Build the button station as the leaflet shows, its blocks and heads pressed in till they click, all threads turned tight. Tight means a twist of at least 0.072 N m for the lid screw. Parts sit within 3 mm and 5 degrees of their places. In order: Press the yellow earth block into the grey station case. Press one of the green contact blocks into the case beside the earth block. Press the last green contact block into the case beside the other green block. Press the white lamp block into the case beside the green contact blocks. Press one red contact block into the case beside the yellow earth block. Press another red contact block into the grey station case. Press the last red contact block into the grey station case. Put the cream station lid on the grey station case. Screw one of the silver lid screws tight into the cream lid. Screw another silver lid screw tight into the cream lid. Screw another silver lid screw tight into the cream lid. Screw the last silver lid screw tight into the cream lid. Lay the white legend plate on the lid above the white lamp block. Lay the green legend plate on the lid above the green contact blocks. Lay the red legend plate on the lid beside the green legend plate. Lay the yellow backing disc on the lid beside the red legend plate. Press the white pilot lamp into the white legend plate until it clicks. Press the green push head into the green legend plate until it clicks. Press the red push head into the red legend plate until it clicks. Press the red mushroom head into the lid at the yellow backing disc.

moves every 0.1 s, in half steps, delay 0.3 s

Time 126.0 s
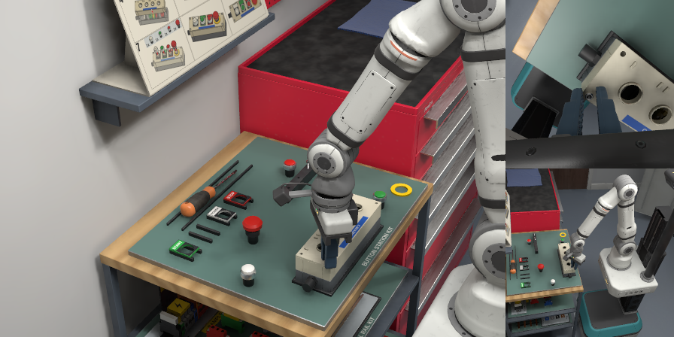C533 R529731527500600500461500592013e575594505

R500500500500388500500
R500500500502388500500
R500500500502386500500
R500500500500386498500
R500500500500388498500
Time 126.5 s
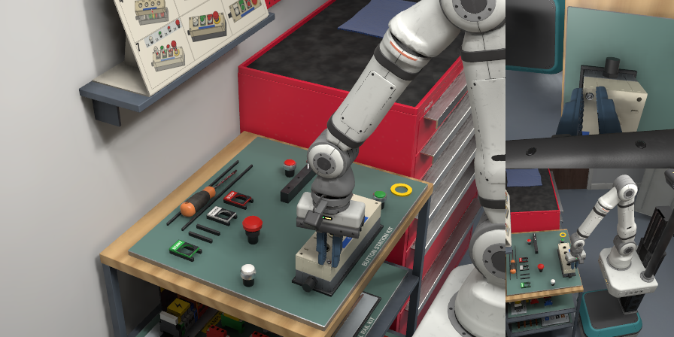C533 R529731527500600500401500513013e574594505

R500500500500388500500
R500498500502386500500
R500498500502386500500
R500500500500386498500
R500500500500388498500
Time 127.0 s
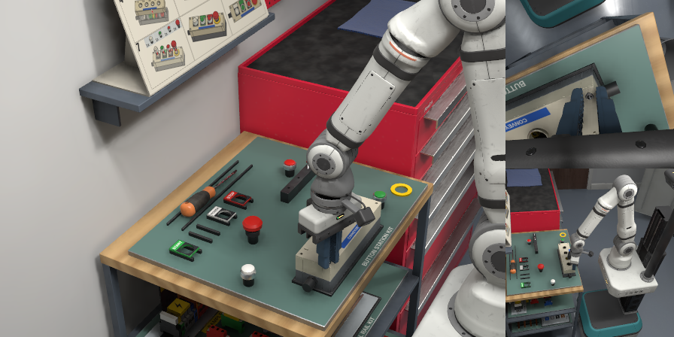C533 R529731527500600500439500421013e575594505

R500500500502388500500
R500500500502386500500
R500500500500386498500
R500500500500388498500
R500500500500388500500
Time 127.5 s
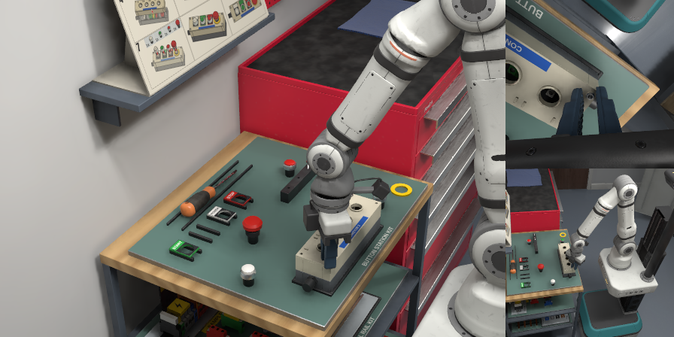C533 R529731527499600500538501407013e575594505

R500498500500386500500
R500500500502386500500
R500500500502388500500
R500500500500388500500
R500500500500386500500
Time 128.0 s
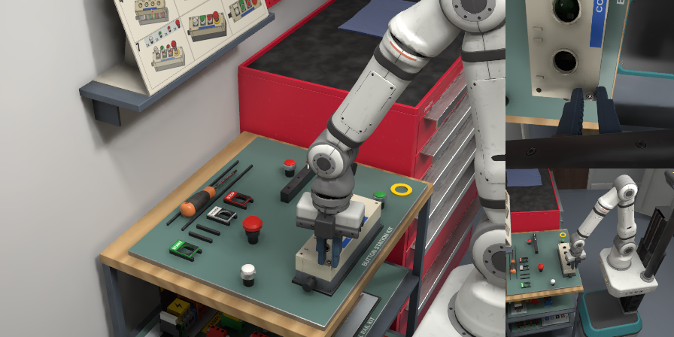C533 R529731527500600500599500487013e574594505

R500500500500394500486
R500498500502434500500
R500498500500476500500
R500500500500496500500
R500500500500508500500
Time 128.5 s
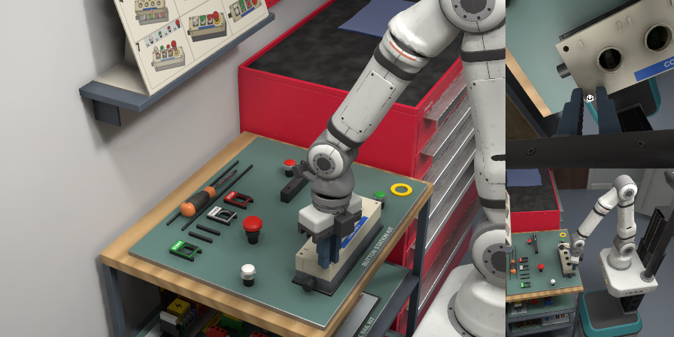C533 R529731527500600500566500575010e575594505

R500500500500546500500
R500500500500588500500
R500500500500608500500
R500500500498612500500
R500500500498614502500
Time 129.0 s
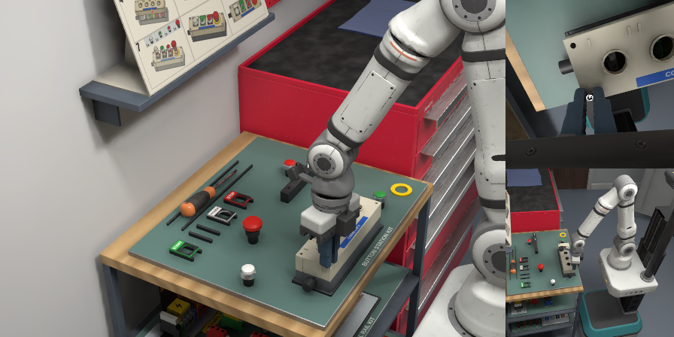C533 R529731527500600500579500562007e574594505

R500500500500614502500
R500500500500614500500
R500500500500612500500
R498500500500612502500
R498500500500614502500
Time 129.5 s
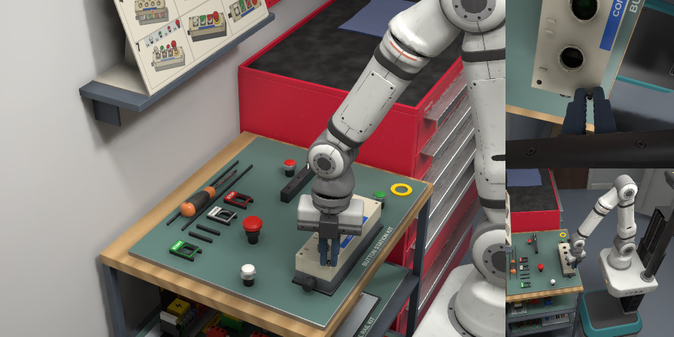C533 R529731527500600500593500463007e574594505

R498500500500614502500
R498500500498612502500
R498500500498612502500
R498500502500614502500
R498500502500614502500
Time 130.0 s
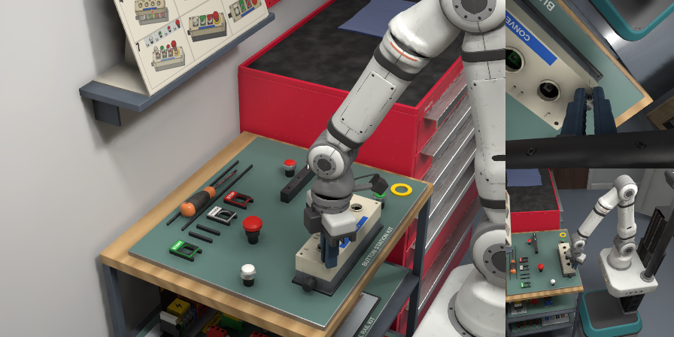C533 R529731527500600501515500401007e574594505

R498500502500614502500
R500500502500614502500
R500500502500612502500
R500500502500612502500
R500500502500614502500
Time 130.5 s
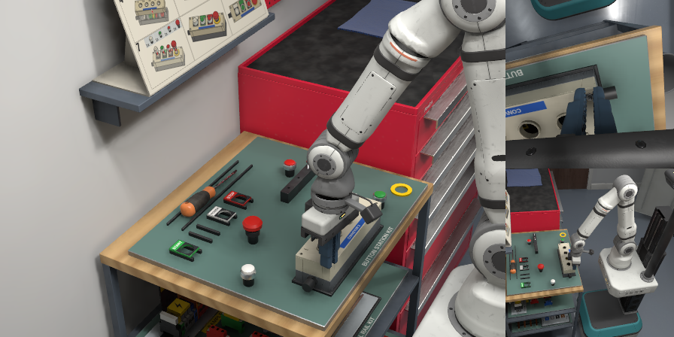C533 R529731527500600500422501437007e574594505

R500500502500614502500
R500500502500614502500
R500500502500612502500
R500500502500612502500
R500500502500614502500
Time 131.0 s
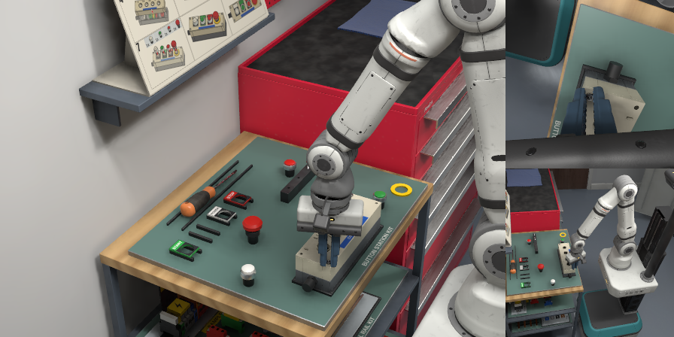C533 R529731527500600500407500536007e574594505

R500500502500614502500
R500500502500614502500
R500500502500606500500
R500500500500566500500
R500500500500524500500
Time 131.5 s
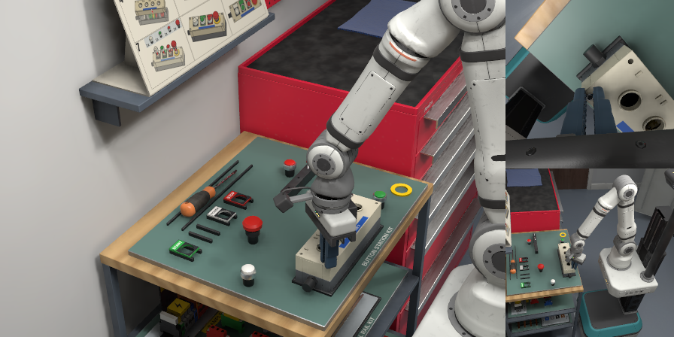C533 R529731527500600500484500599007e574594505

hold
hold
R500500500500500500510
R500500500500500500506
hold
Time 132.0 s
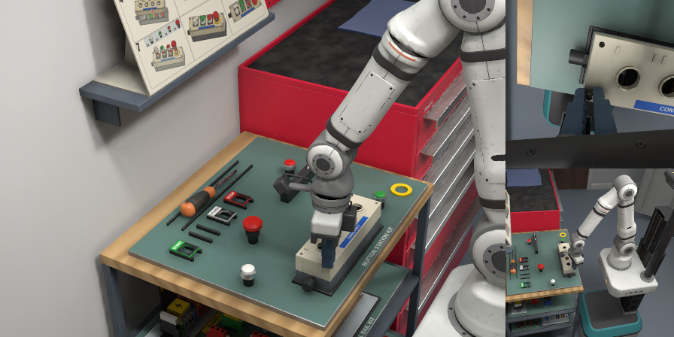C533 R529731527500600500524500597007e574594505

hold
R500500500500476500500
R500500500500432500500
R500500500500398500500
R502500500500388500500
